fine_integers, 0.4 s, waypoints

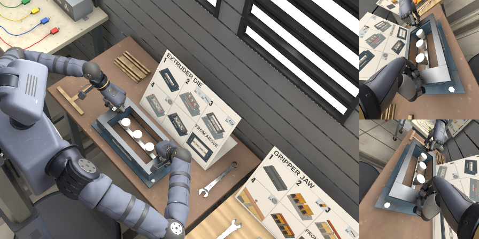R 426 -200 920, -1 -1 -100, 21 98 -1, 4, tips 18 32 106, 18 60 108, 6 43 67, -10 40 60, -21 40 54. L 428 99 920, 0 1 -100, -35 94 1, 5, tips 18 -32 106, 18 -60 107, 7 -44 68, -10 -40 60, -21 -41 54. Base. Camera -144 -776 2677, 37 33 -87, 74 -67 6
42557,-19998,91989,-3360,-31168,109,448,1776,3239,10584,1801,6043,10788,648,4332,6729,-976,3991,5979,-2102,3954,5400,42828,9912,91964,-5569,30871,206,482,1823,-3216,10593,1812,-6015,10730,677,-4381,6759,-961,-4034,6009,-2072,-4057,5427,0,0,0

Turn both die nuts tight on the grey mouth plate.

42514,-20146,92042,-13989,-28077,46,0,1816,3719,10318,1930,5263,10389,653,4331,6471,-1004,4123,5665,-2093,4042,5240,42786,9606,91957,5636,30887,10,0,1823,-3841,10268,1934,-5281,10388,677,-4382,6410,-963,-4082,5747,-2078,-4043,5261,-2,-1,-5
